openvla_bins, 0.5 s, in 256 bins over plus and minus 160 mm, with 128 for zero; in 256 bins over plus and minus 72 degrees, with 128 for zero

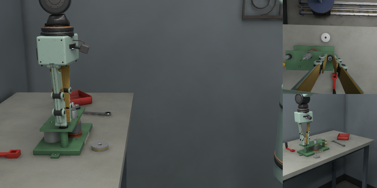R -233 67 1056, 1 97 24, -13 24 -96, 26. Base. Camera 440, 0 -97 -25

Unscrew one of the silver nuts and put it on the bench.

128 128 128 129 204 148 38 128 128 128
